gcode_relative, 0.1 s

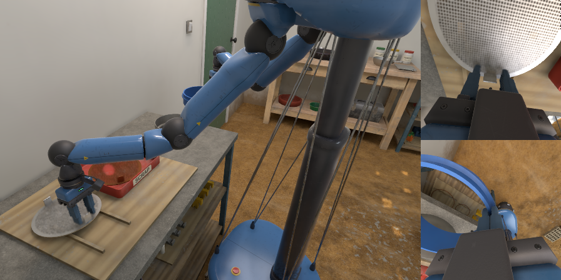R 602 -369 157, 0 -1 -100, -52 -86 0, 5. L 409 650 57, -10 -2 -100, 15 -99 1, 40. Base. Camera -243 945 703, 48 -72 -50, -81 -58 6

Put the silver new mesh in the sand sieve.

T1 G91 G1 X0.0 Y0.0 Z0.0 A0.0 B0.0 C0.0 S0.0
T2 G91 G1 X-0.5 Y0.0 Z-2.0
